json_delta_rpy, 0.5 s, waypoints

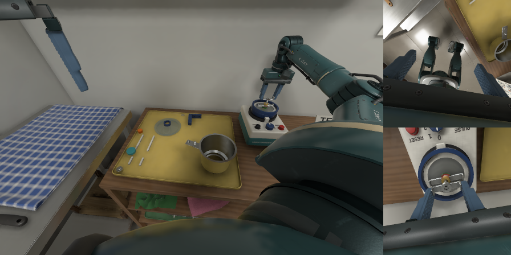R 370 -672 984, 1 1 -100, 58 82 1, 51. L 351 33 1225, 0 0 -100, 0 -100 0, 110. Base. Head -35 42. Camera 98 -48 1311, 61 -43 -67, -57 -82 0

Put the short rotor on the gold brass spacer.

{"right": {"position": {"x": -0.1, "y": -0.2, "z": -12.7}, "grip": 0.41}, "left": {"position": {"x": -0.1, "y": 0.1, "z": 0.0}}, "base": {"forward": 0.0, "left": 0.1, "turn_left": 0.0}}
